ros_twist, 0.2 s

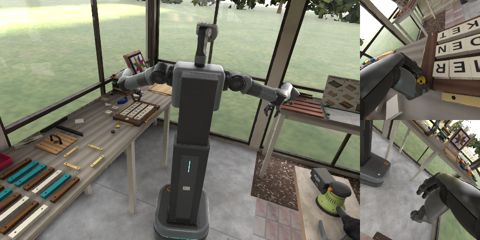R 372 -617 937, -1 -2 -100, 28 96 -2, 44, tips 17 17 124, 26 77 125, 6 77 124, -13 40 67. L 516 480 892, 1 0 -100, -30 96 0, 17, tips 23 -30 123, 25 -66 125, 6 -61 123, -13 -42 57. Base. Camera -1212 63 1744, 86 1 -51, 6 -100 8

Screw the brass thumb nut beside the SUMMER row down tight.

right_twist: {linear: {x: 0.000, y: 0.000, z: 0.000}, angular: {x: 0.00, y: 0.00, z: 0.00}}
right_gripper: {position: 0.044}
right_thumb: {thumb_x: 0.000, thumb_y: 0.000, thumb_z: 0.000}
right_index: {index_x: 0.000, index_y: 0.000, index_z: 0.000}
right_middle: {middle_x: 0.000, middle_y: 0.000, middle_z: 0.000}
right_ring: {ring_x: 0.000, ring_y: 0.000, ring_z: 0.000}
left_twist: {linear: {x: -0.001, y: -0.002, z: 0.001}, angular: {x: -0.01, y: 0.01, z: -0.62}}
left_gripper: {position: 0.002}
left_thumb: {thumb_x: -0.007, thumb_y: 0.001, thumb_z: -0.001}
left_index: {index_x: 0.000, index_y: 0.006, index_z: 0.001}
left_middle: {middle_x: 0.000, middle_y: 0.000, middle_z: 0.000}
left_ring: {ring_x: 0.000, ring_y: 0.000, ring_z: 0.000}
cmd_vel: {linear: {x: 0.000, y: 0.000}, angular: {z: 0.00}}
